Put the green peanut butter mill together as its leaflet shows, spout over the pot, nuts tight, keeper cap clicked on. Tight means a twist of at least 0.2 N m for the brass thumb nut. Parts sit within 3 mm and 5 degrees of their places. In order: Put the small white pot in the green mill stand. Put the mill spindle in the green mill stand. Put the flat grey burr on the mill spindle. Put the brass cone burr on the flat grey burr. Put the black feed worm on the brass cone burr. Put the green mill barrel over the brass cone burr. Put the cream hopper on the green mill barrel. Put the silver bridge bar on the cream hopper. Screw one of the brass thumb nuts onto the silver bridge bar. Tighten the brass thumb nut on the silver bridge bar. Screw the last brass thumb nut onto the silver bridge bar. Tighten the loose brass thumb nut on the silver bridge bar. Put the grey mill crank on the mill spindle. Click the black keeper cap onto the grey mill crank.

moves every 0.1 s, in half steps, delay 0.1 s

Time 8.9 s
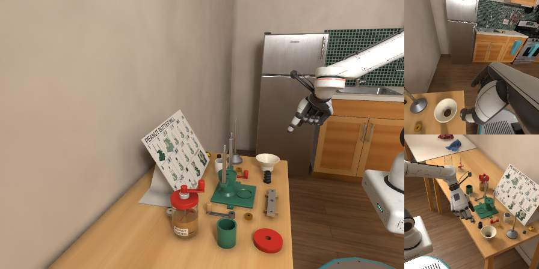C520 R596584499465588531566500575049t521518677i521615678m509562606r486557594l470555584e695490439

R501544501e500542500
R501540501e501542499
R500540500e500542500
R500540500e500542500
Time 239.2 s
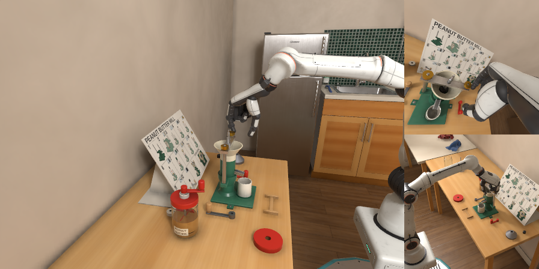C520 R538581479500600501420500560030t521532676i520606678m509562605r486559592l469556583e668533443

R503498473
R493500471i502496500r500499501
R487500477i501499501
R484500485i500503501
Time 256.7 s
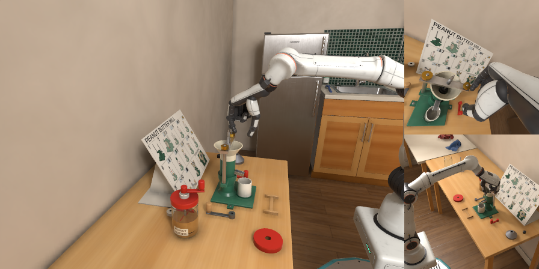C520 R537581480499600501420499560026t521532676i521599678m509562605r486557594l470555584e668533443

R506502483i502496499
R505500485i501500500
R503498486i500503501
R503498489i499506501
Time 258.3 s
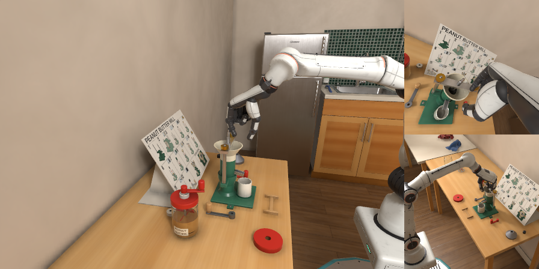C520 R535581471499600500420499560026t522533676i521598677m509562605r486557594l470555584e666534442

R490502507
R488502508i499510502
R488504511i499511502
R490504512i499512502
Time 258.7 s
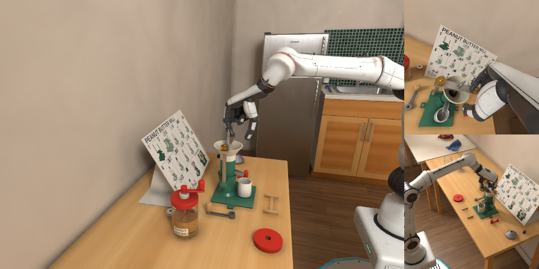C520 R533581471499600500420499560026t522533676i522598677m509562605r486557594l470555584e664534443

R492502515
R495500515i498505500
R497500514i499501500
R498498513i499498500
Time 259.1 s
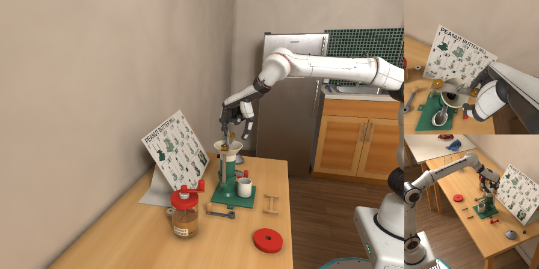C520 R530582473499600500420499559031t522533676i521609679m509562605r486557594l470555584e662535443

R500498511i499496500
R500496511i500494499
R502498511i500494499
R504498513i500494499
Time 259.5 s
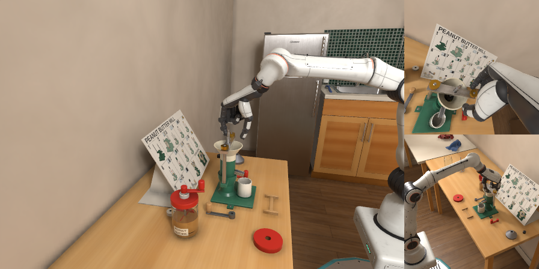C520 R529582475499600500420500560030t522532676i521606679m509562605r486557594l470555584e660535444

R505498512i500494499
R508498512i500494499
R509498510i500494499
R511498509i500493499
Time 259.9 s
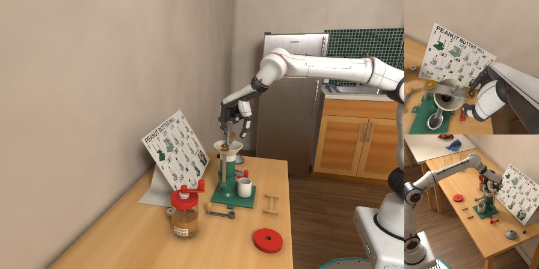C520 R530582478499600500420499559029t522532676i521604678m509562605r486557594l470555584e660535444

R512498508
R514498506i500492499
R515498505
R515500502i500491499
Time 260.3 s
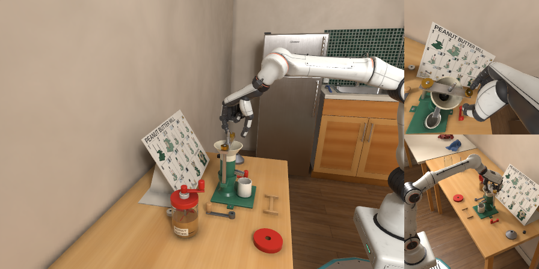C520 R531581480499600500420499559029t522532676i521604678m509562605r486557594l470555584e662535444

R516502499
R516502499i501490499
R516502496
R516502494i502489498
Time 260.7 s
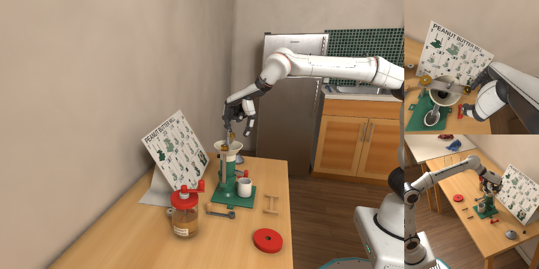C520 R534581481499600501420499560028t522532676i520603678m509562605r486557594l470555584e664534444

R515500489
R515500489i502489498
R515502489i502488498
R514502492i502491499
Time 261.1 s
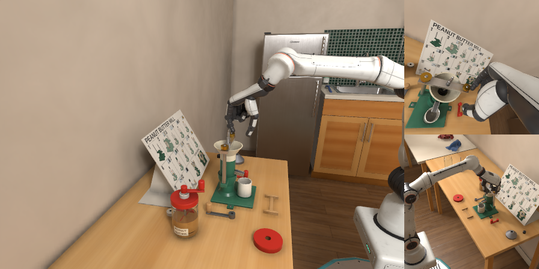C520 R536581480499600501420498560027t522532676i521600677m509562605r486557594l470555584e667534444

R513504493
R513502496i500499500
R514498498i499505501
R511496500i499508501
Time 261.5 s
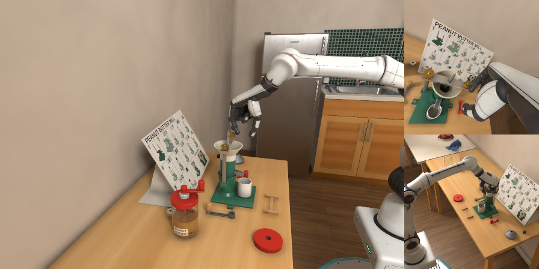C520 R539582479499600500420499560023t522532676i523592677m509562605r486557594l470555584e669533443

R506498500i499507501
hold
hold
R500498500500498500500
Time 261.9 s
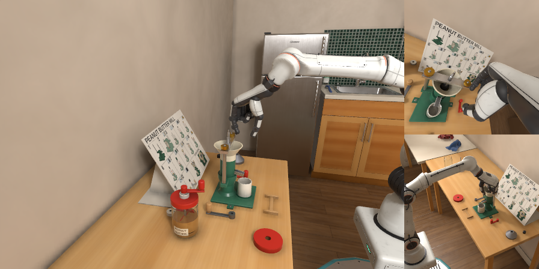C520 R540581479499600500420499560027t522533676i522600678m509562605r486557594l470555584e670533443

R497492500500494500500t500505500i500496500
R491486502500486500500
R483486505500476500500t500500501i499500500
R477490505499470499500t500508499i500492499m500500499r500500499l500501499
